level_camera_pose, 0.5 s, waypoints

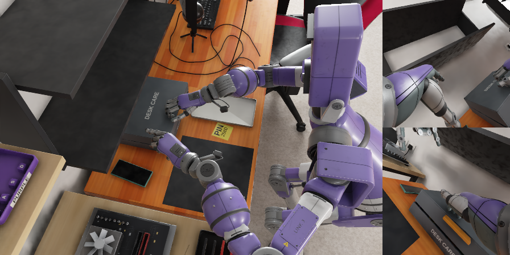R -57 1050 782, -40 91 -7, -90 -40 -14, 0, tips 64 96 80, 23 81 105, 5 85 110, -13 78 106. L -114 919 578, -56 70 44, 55 71 -43, 72, tips 15 12 123, 15 -106 124, 7 -43 74, -10 -40 66. Base. Camera 1128, -1 82 57, 100 1 0
R486763445460591493410460486000t500500500i500500500m500500500r500500500 L471730395444570544555571457072t500500500i500500500m500500500r500500500 B500500500

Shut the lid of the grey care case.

R486766445461592493409461486000t500500499m500497502
